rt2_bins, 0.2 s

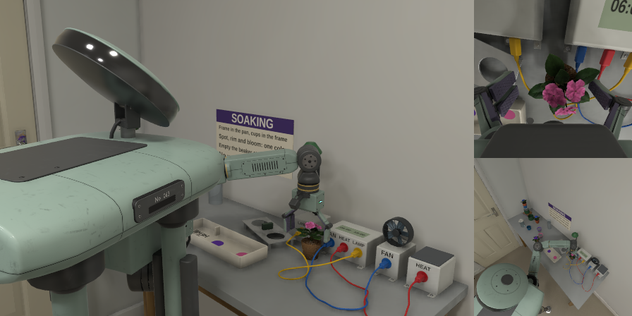R 725 -196 67, 5 -1 -100, -27 -96 0, 120. Base. Camera -497 -547 603, 88 42 -23, 44 -90 0

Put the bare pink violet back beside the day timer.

0 128 128 152 128 128 128 0 128 128 128
